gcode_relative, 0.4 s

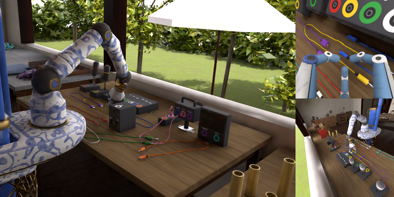R 573 251 793, 8 54 -84, -11 -83 -54, 27, tips 0 -22 133, 18 11 132, -19 11 133. Base. Camera -429 -1058 1376, 67 68 -31, 72 -69 5

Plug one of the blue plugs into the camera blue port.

G91 G1 X0.7 Y8.6 Z-15.8 A0.0 B0.1 C5.1 S27.4
